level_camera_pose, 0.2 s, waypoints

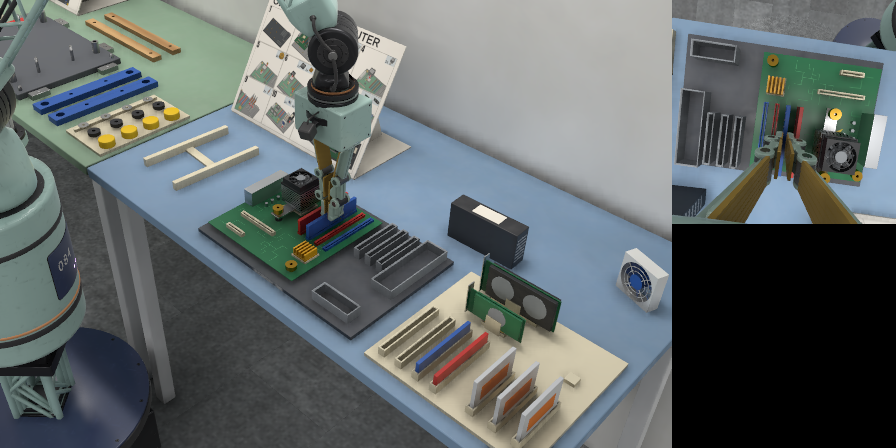R -1 896 1219, 0 100 0, -71 0 70, 6. Base. Camera 1744, 0 61 79, 100 -1 0
R500724555500600500429500570006 B500500500

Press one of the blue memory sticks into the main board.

R500724555500600500429500570016
